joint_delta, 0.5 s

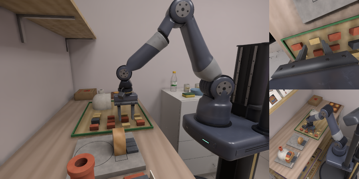R joints 17 36 95 0 49 -101, 467 -123 56, -1 0 -100, 99 -11 -1, 52. Torso joints 516. Base. Camera 592 465 335, -27 -94 -22, -96 28 -1

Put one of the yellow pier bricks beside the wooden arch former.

R498516501500484507500 B500500500
